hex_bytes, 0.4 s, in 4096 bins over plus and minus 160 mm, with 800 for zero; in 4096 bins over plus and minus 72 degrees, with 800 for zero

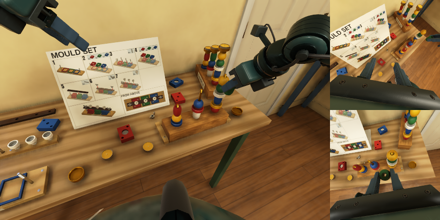R 198 273 381, -24 83 51, 90 0 43, 28. L -192 121 328, 32 81 48, 84 -1 -55, 51. Base. Camera 500, 0 70 72, 100 0 0

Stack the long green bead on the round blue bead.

9145D687F800800800C8D80080080080080080089E800800800
